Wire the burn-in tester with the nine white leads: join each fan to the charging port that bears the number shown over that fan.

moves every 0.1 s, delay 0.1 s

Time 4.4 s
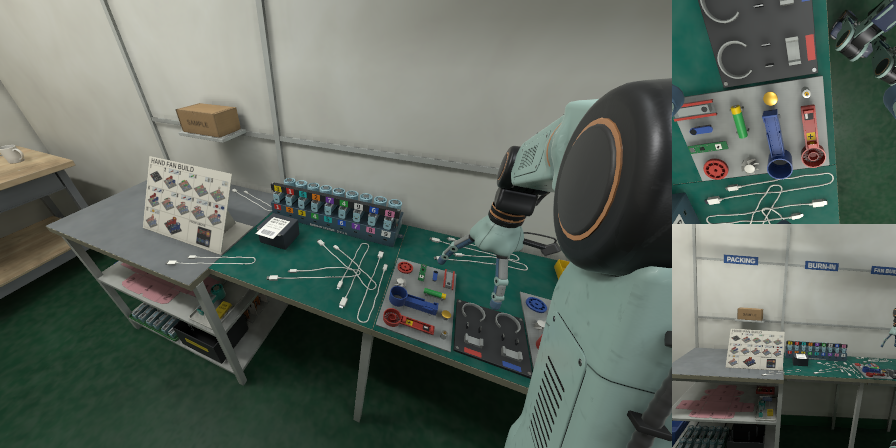C536 R582610355500600500411500454142t500418647i571541647m429541647e546515282

hold
R500497500
R500490500e500491500
R500482500e501482500
R499476501e501477499
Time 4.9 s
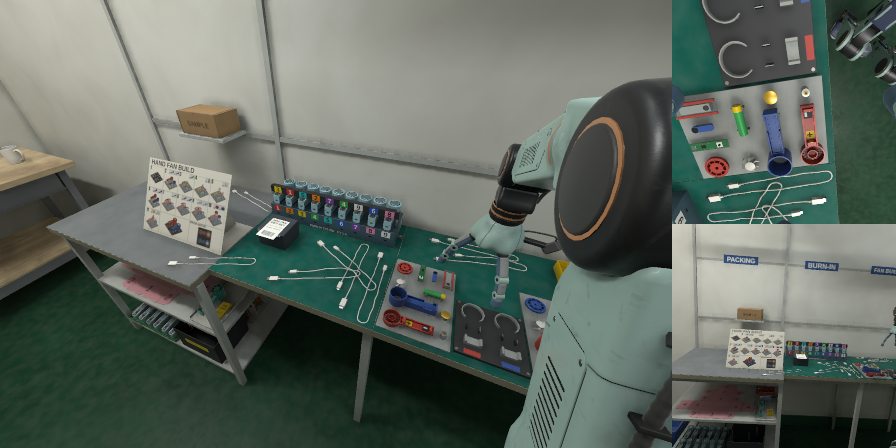C536 R582609356500600500411500454142t500418647i571541647m429541647e546516282

R499475501500500500500e500478499
R500477500e501478499
R501483500e502478501
R501491500e502481503
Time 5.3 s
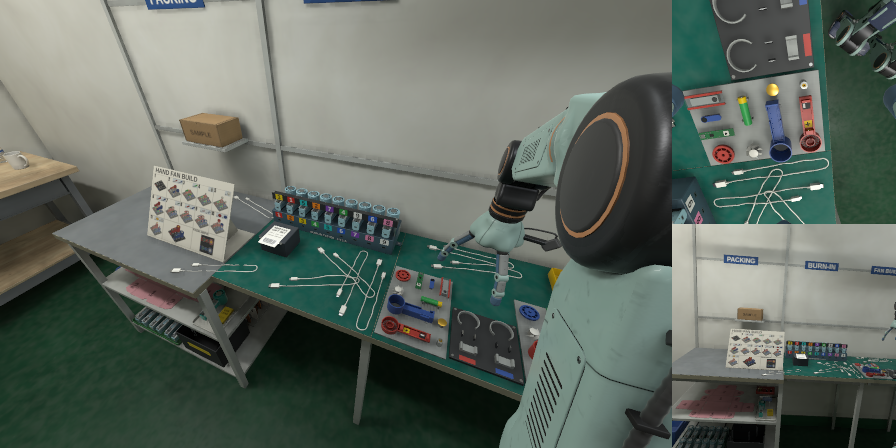C536 R581608356500600501411500454142t500418647i571541647m429541647e546515282

hold
hold
hold
R500498499
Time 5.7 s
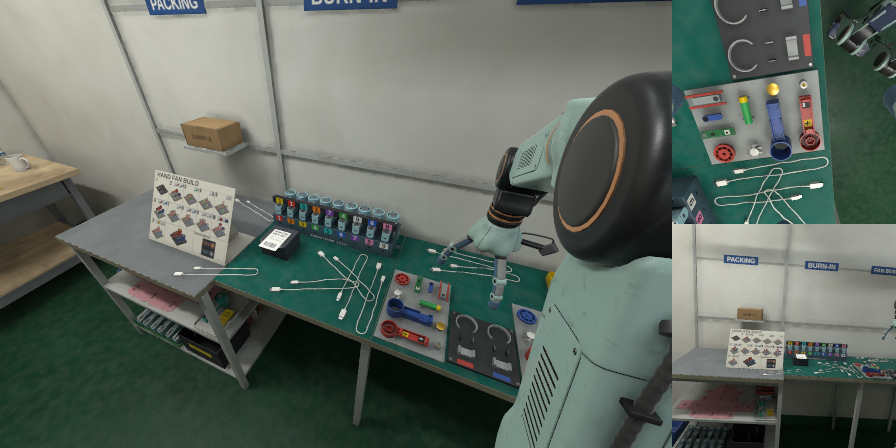C536 R581610356500600500411500454142t500418647i571541647m429541647e547514283

hold
R498499504499501499500t500512500i490494500m510494500
R496498508498503499500
R492496516496506497500t500511500i491495500m509495500
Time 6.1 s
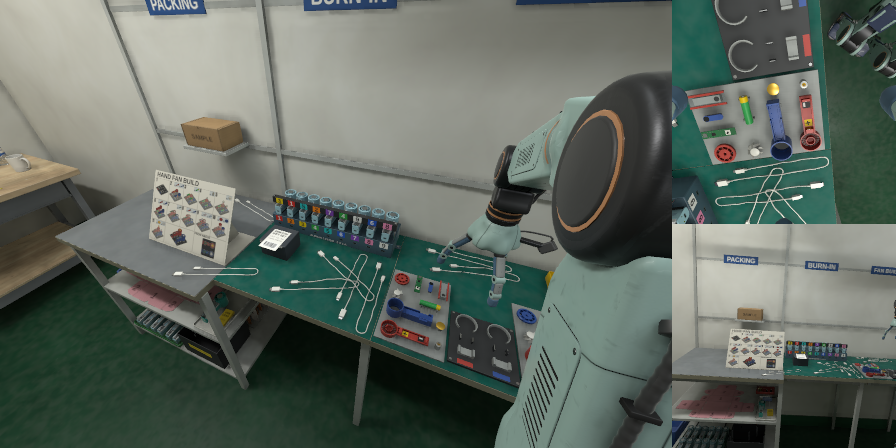C536 R581610357501600499411500455135t500424647i566538647m434538647e546514283

R487494523494510495500t500507499i491495499m509495499
R481493530494513492500t500506500i491495500m509495500
R477492535495516489500t500505500i491495500m509495500
R473491537496518487500t500506500i490494500m510494500
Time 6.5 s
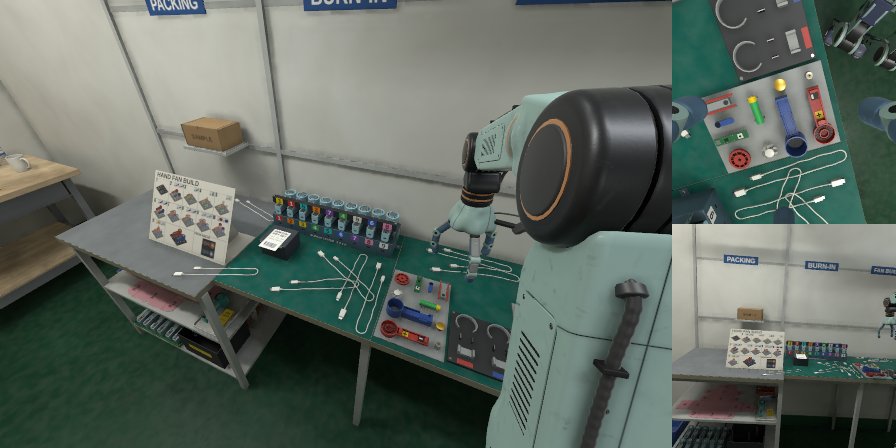C536 R574607368509599490405506469111t500435647i554531647m446531647e547517291

R469490537498519486500t500507500i490494500m510494500
R466490535501519484500t500508500i490494500m510494500
R463490532503519483500t500508500i490494500m510494500
R460489530506520483500t500508500i490494500m510494500
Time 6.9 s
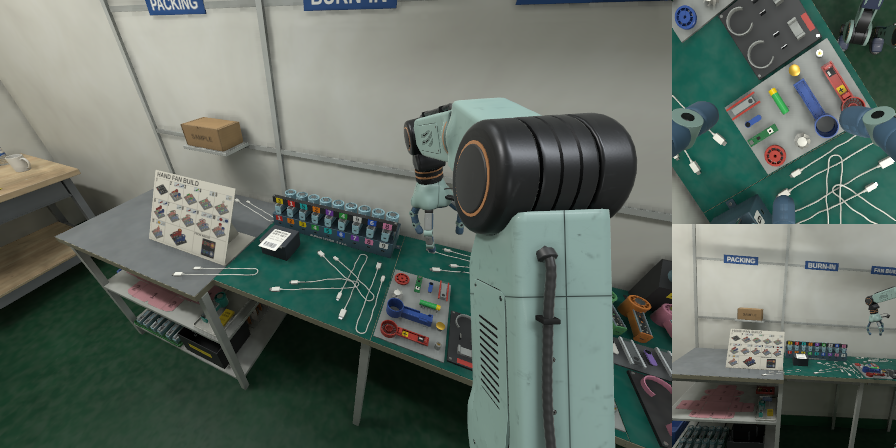C536 R561603383528595483404527496088t500443647i543525647m457525647e542525306

R458489528509520482500t500508500i490494500m510494500
R456489524512520482500t500508500i489494500m511494500
R453489520515520483500t500511500i490494500m510495500
R450489515517520484500t500512500i495497500m505497500
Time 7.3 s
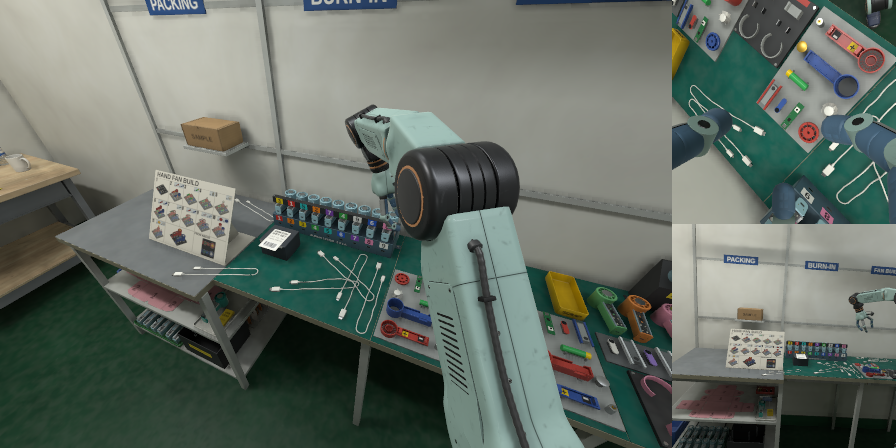C536 R543598395547587485418550530063t500453647i531518647m469518647e532535317

R449489511519520484500t500512500i496498500m504498500
R452489506519519486500t500506500
R456491502518517488500t500510497i485491494m515491494
R465493500515513491500t500505500i499500500m501500500
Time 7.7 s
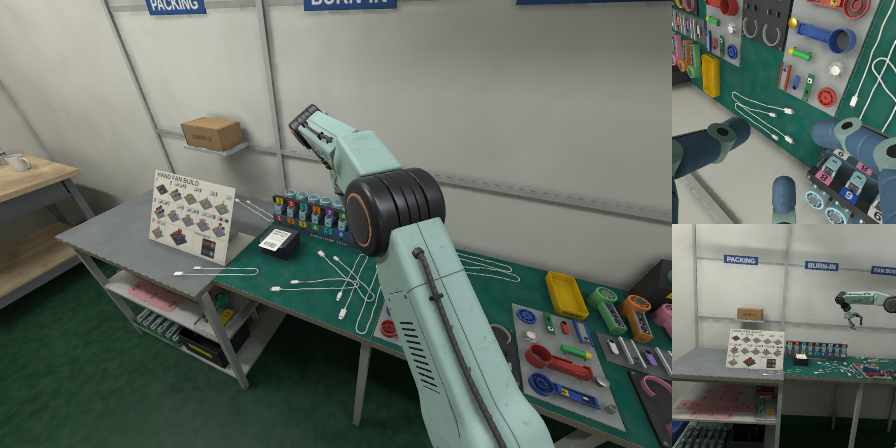C536 R522593399562578491444552564047t500465647i526515647m474515647e518546323

R474495499512509494500t500511497i488493495m512493495
R485497498508506497500t500500501i507504502m493504502
R494499499
hold
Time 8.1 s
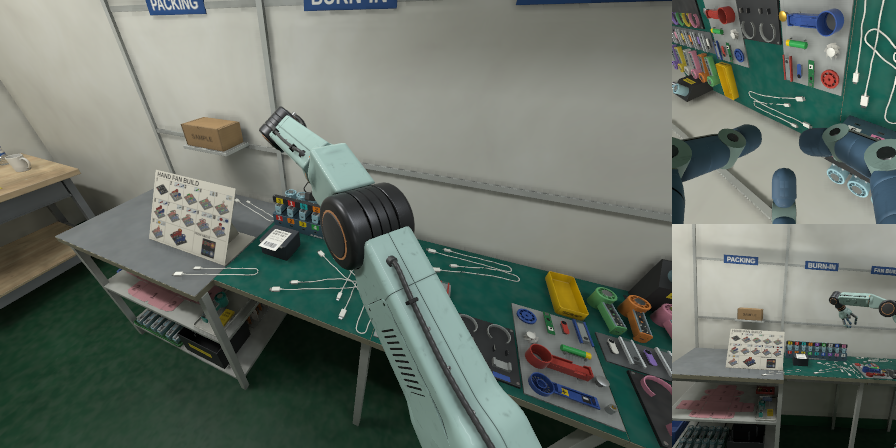C536 R512591399568573495457545578033t500473645i520511645m480512645e510552325

hold
hold
B501502499
B502506498
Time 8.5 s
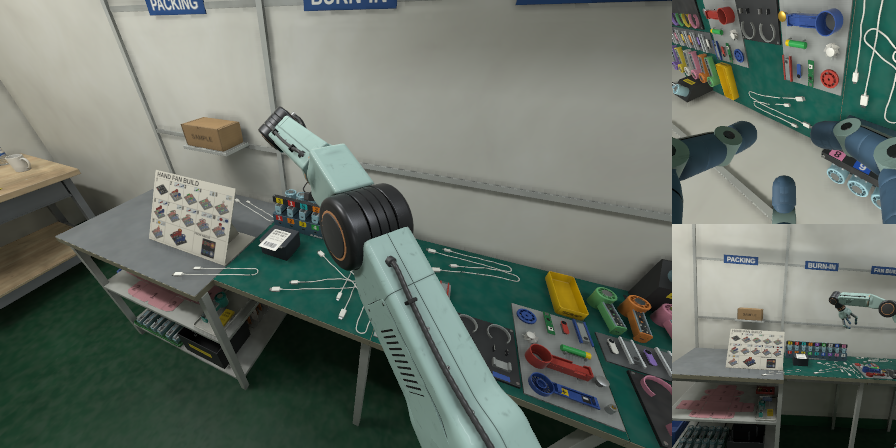C536 R512591399568573495457545578044t500470646i526515646m474515646e509553325

B504513495
B506520492
B508526490
B510530489
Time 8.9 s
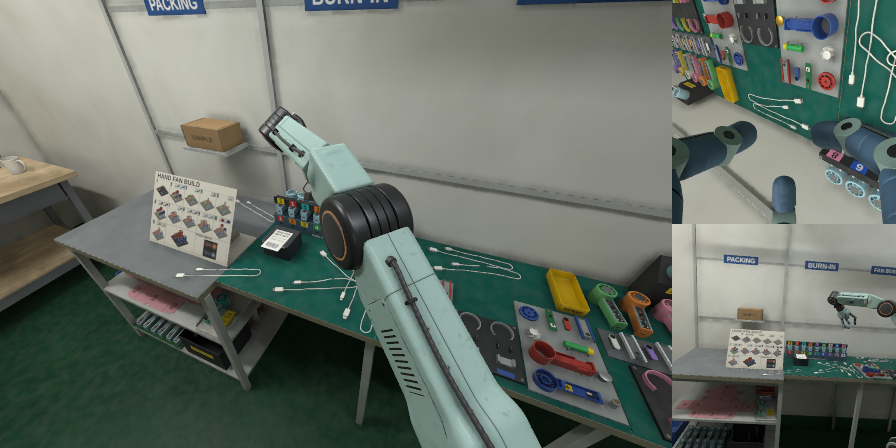C536 R512591399568574495457545578044t500470646i526515646m474515646e510553325

B511533488
B511534487
B511533487
B510531488
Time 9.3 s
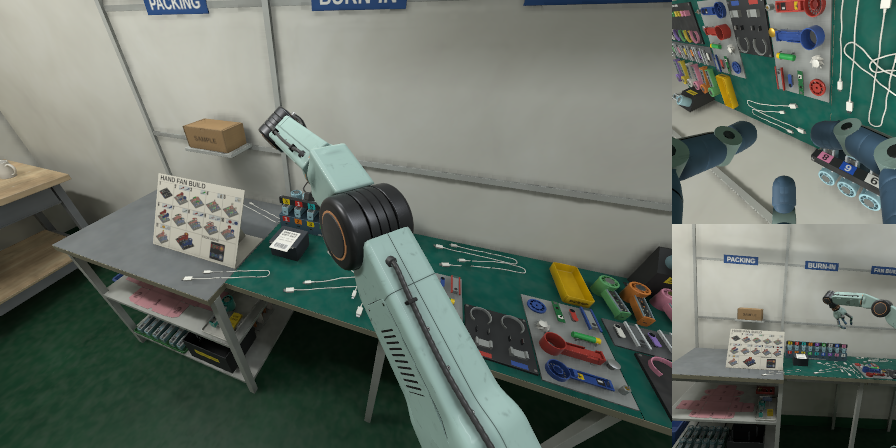C536 R512591399568574495457545578044t500470646i526515646m474515646e511553325

B509528489
B507523491
B505517493
B503510496
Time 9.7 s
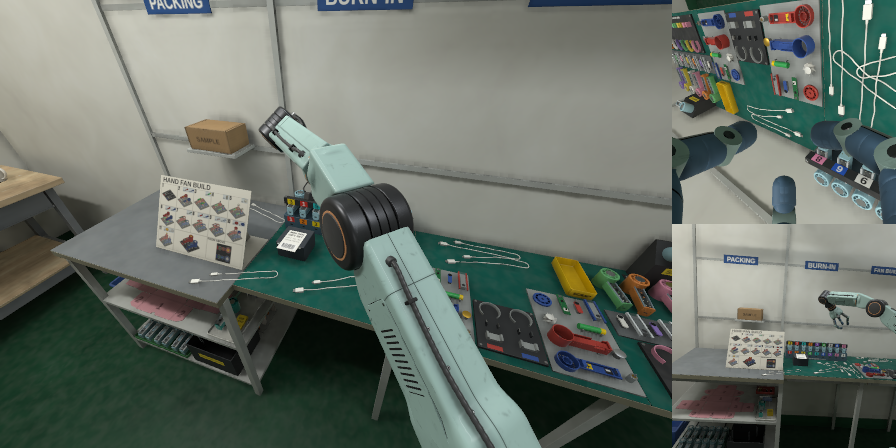C536 R512591399568573495457545578044t500470646i526515646m474515646e511553325

B502504498
hold
B501502499
B502504498
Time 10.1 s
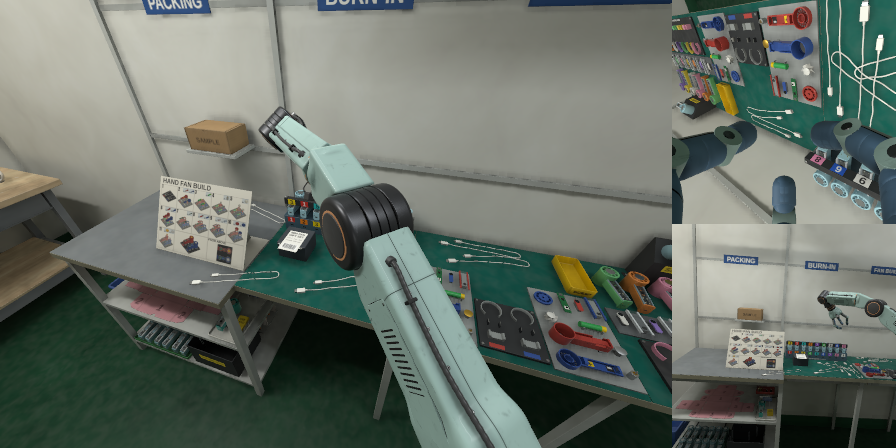C536 R512591399568574495457545578044t500470646i526515646m474515646e509553324

B503506497
B503508497
B504510496
B505511495
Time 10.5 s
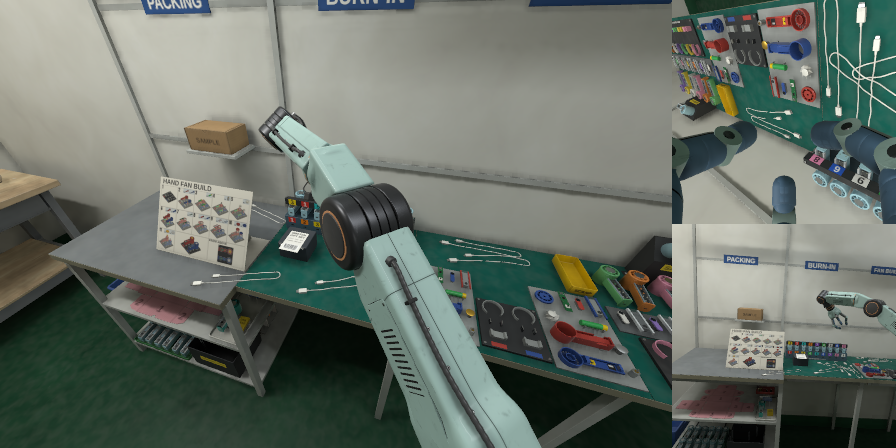C536 R512591399568574495457545578044t500470646i526515646m474515646e510553325

B506512495
B507513494
B508515493
B508517493
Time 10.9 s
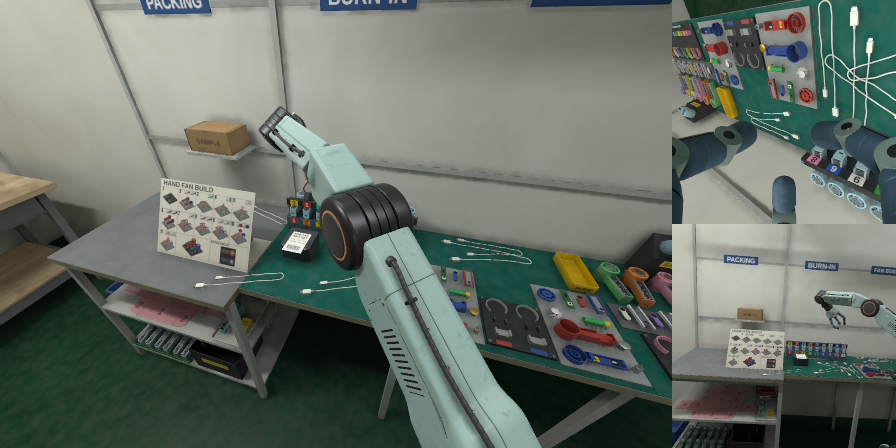C536 R512591399568574495457545578044t500470646i526515646m474515646e510553325

B509518492
B510520491
B510521491
B511522490
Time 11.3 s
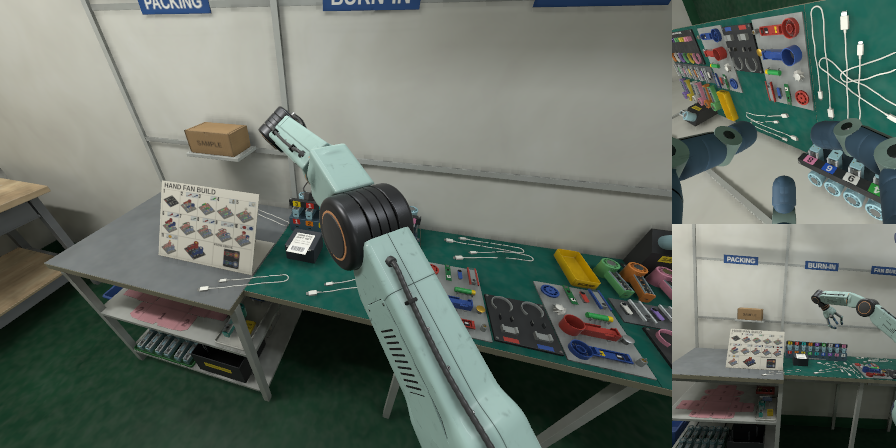C536 R512591399568574495457545578044t500470646i526515646m474515646e510553325

B512523489
B512525489
B513527489
B514528488
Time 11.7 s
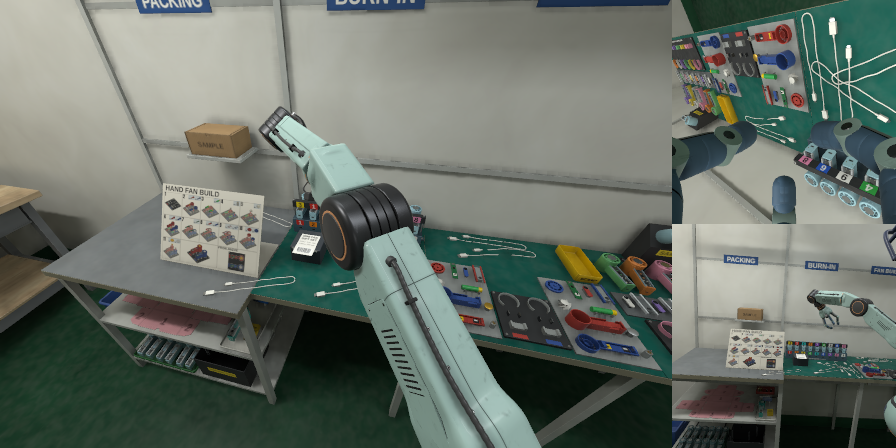C536 R512591399568574495457545578044t500470646i526515646m474515646e510553324

B514529487
B515530486
B516530486
B516531486
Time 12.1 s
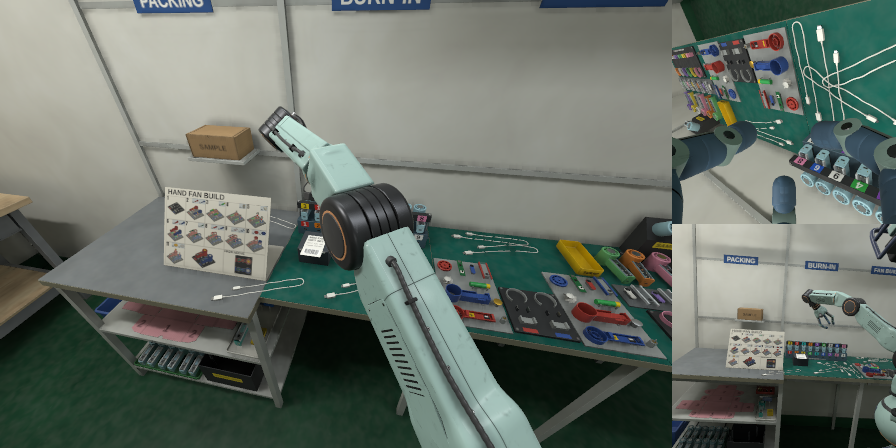C536 R512591399568574495457545578044t500470646i526515646m474515646e511553325

B516533486
B517535485
B517535484
B518535484
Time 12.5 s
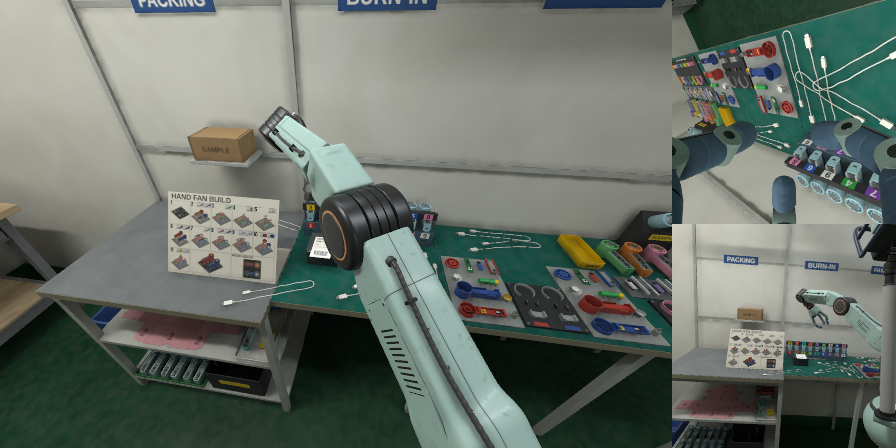C536 R512590399568574495457545578044t500470646i526515646m474515646e511553325

B518536484
B519537484
B519538483
B519538483
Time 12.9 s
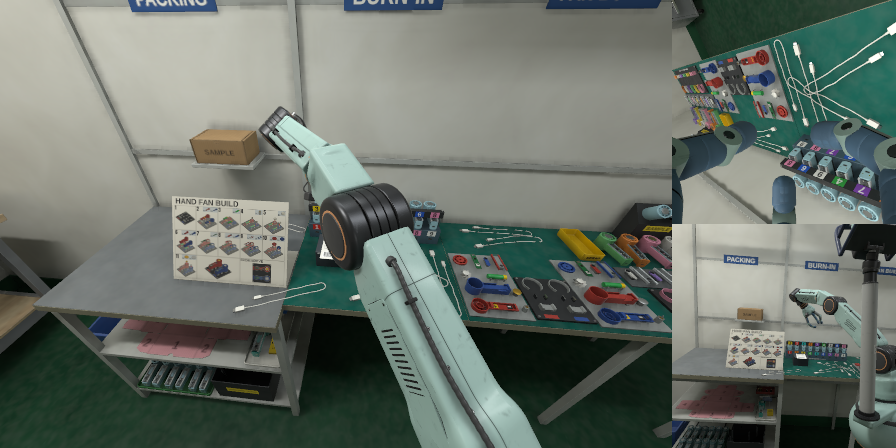C536 R512591399568574495457545578044t500470646i526515646m474515646e511553325

B519539483
B520539482
B520540482
B520540482
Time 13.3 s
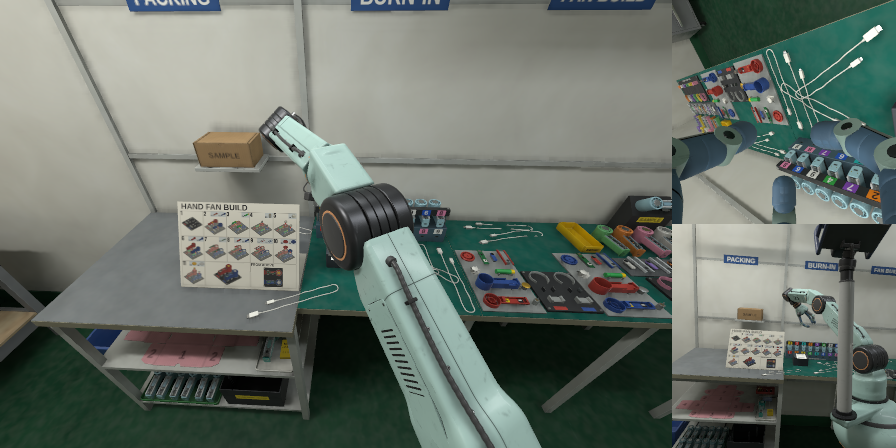C536 R512590399568574495457545578044t500470646i526515646m474515646e511553325

B520540482
B521540482
B521541482
B521541482
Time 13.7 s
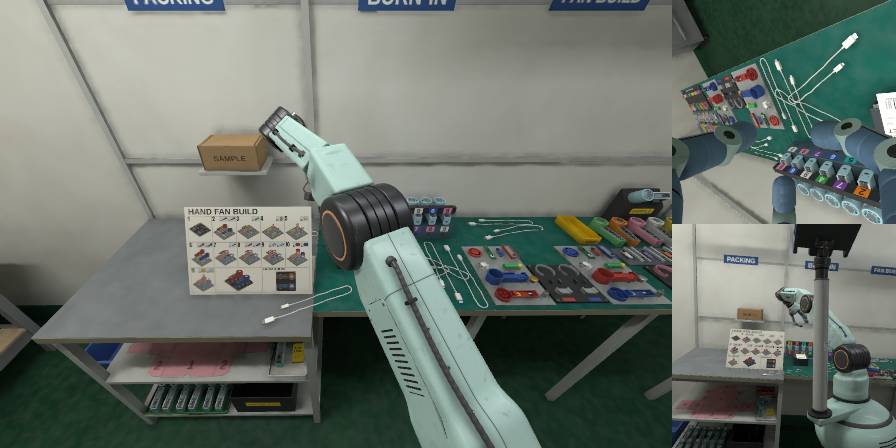C536 R512591399568574495457545578044t500470646i526515646m474515646e511553325

B520541482
B520541482
B520540482
B521540481
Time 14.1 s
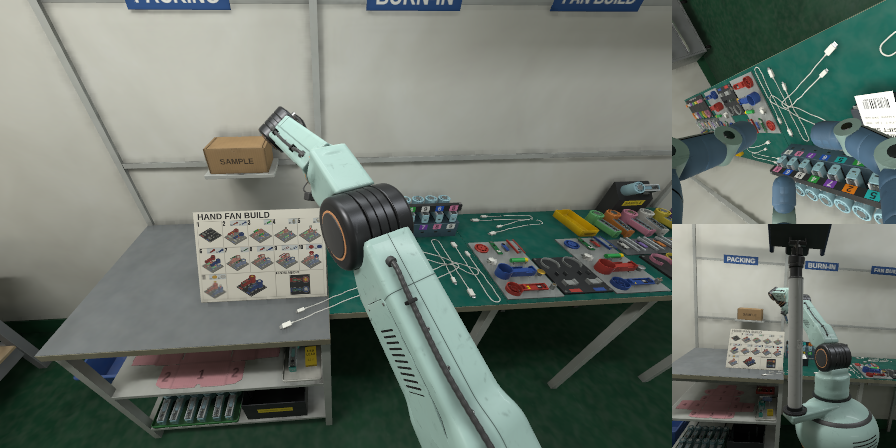C536 R512591399568574495457545578044t500470646i526515646m474515646e511553325

B521540482
B520540482
B520540482
B520539483
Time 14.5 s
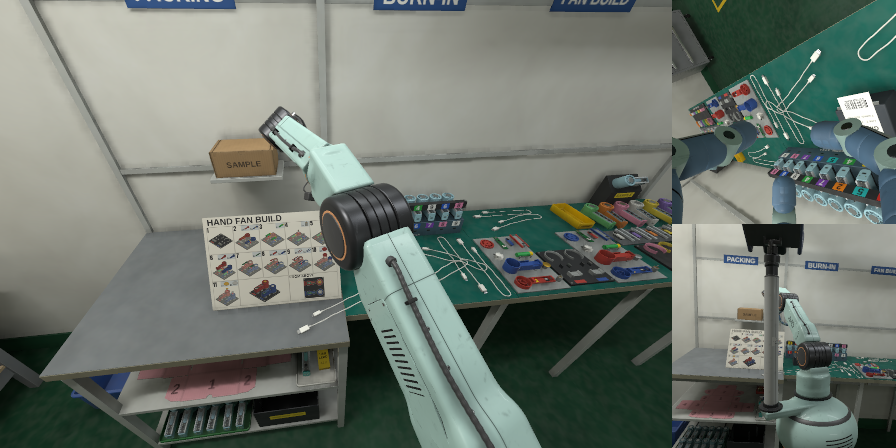C536 R512591399568574495457545578044t500470646i526515646m474515646e511553324

B519539483
B519538483
B519537483
B518537484
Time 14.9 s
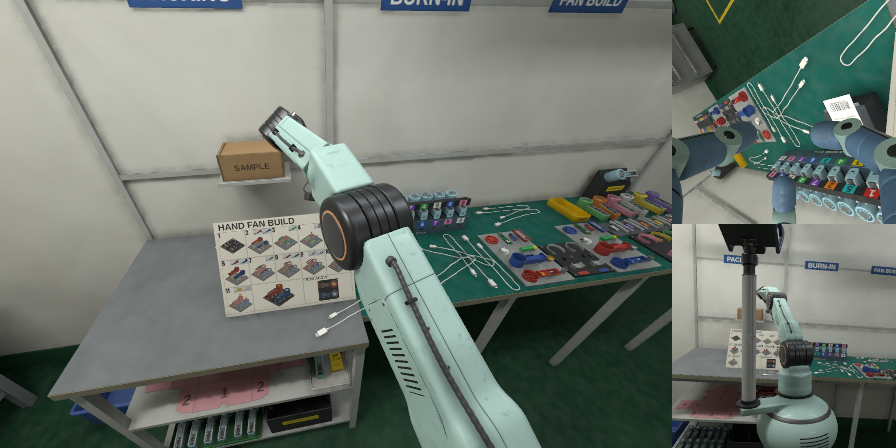C536 R512590399568573495457545578044t500470646i526515646m474515646e511553325

B518537484
B518536484
B518534484
B517534485
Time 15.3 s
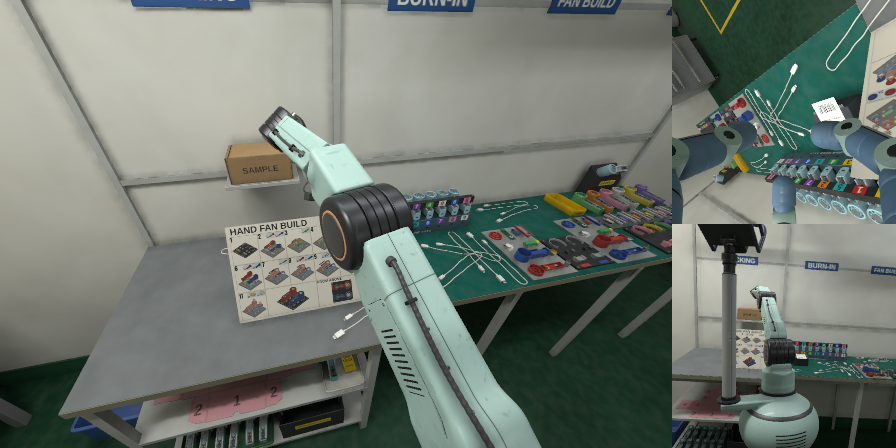C536 R512590399568573495457545578044t500470646i526515646m474515646e511553325

B516533485
B516532486
B516531486
B515530487
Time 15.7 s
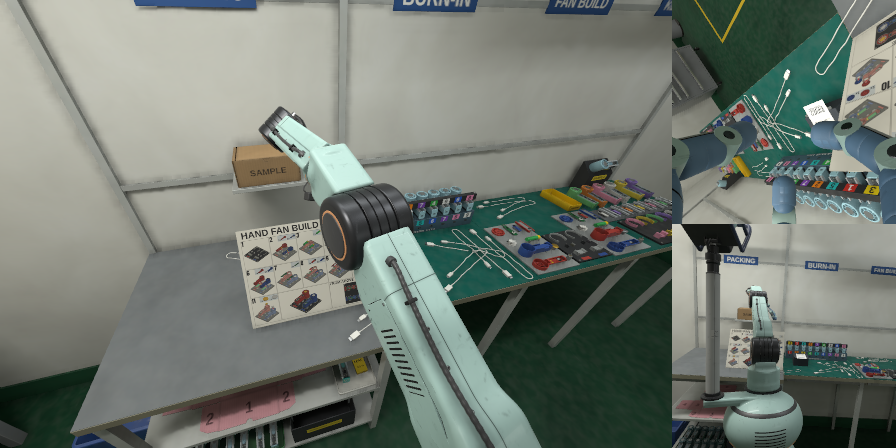C536 R512590399568574495457545578044t500470646i526515646m474515646e511553325

B514529487
B514528488
B513526488
B512525489
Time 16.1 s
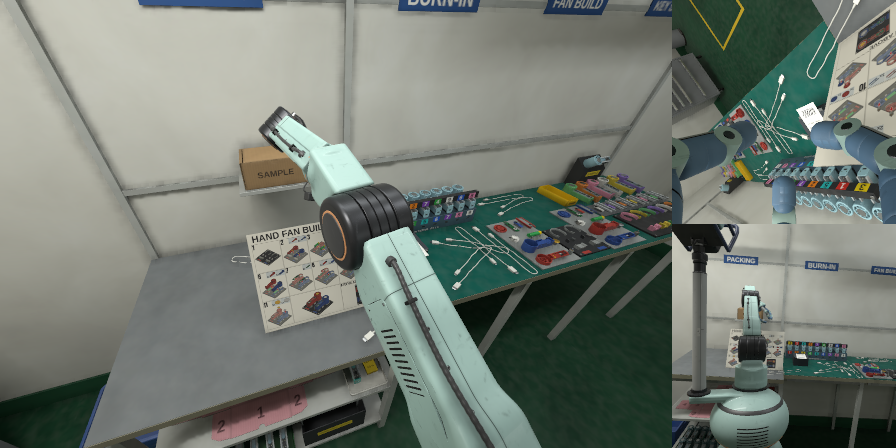C536 R512590399568574495457545578044t500470646i526515646m474515646e511553325

B512524489
B511522490
B510521491
B510519491
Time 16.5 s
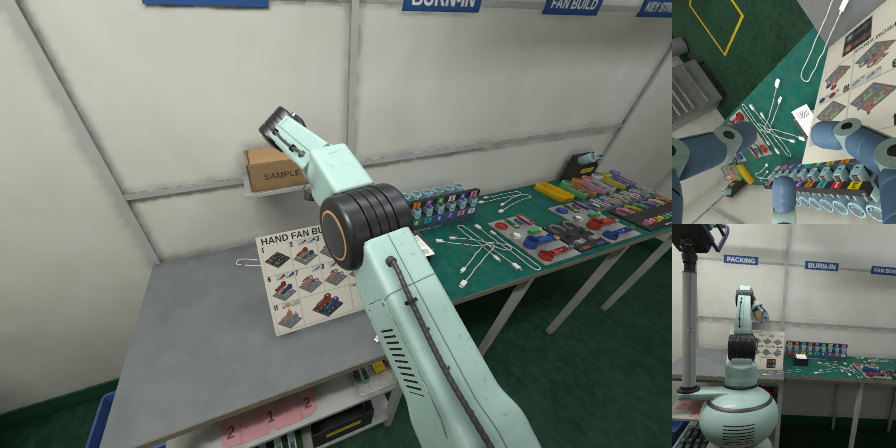C536 R512591399568573495457545578044t500470646i526515646m474515646e511553325

B509518492
B508517493
B507515493
B507514494
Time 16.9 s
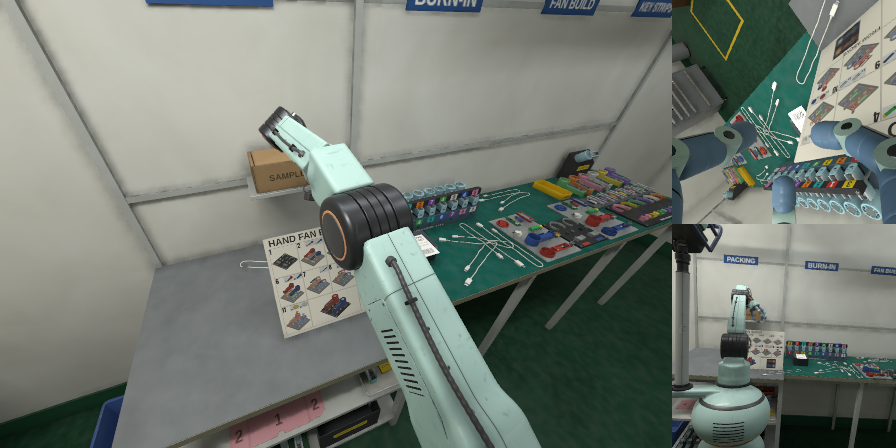C536 R512591399568574495457545578044t500470646i526515646m474515646e510553325

B506512495
B505510495
B504509496
B504507497
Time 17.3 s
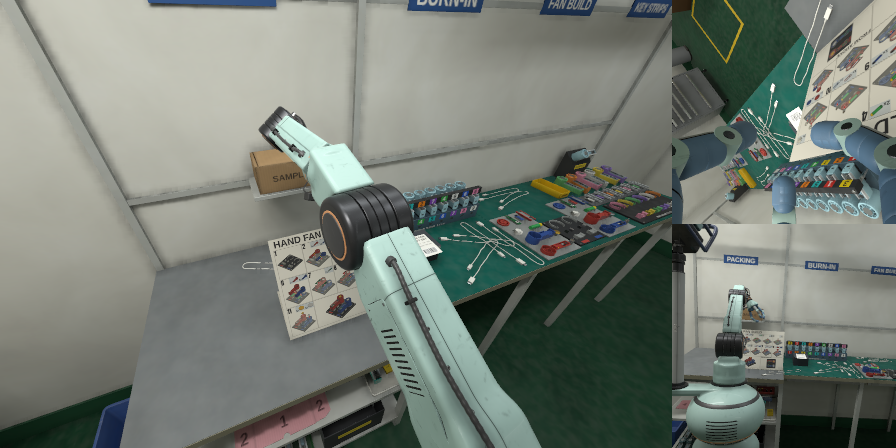C536 R512591399568573495457545578044t500470646i526515646m474515646e510553325

B503506497
B502504498
B501502499
B501502500
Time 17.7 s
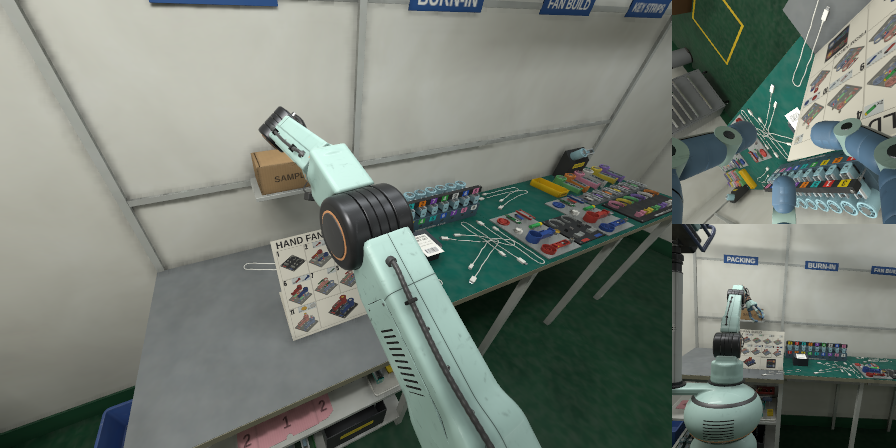C536 R512591399568573495457545578044t500470646i526515646m474515646e510553325

B503505498
B508511495
B514518492
B519525490
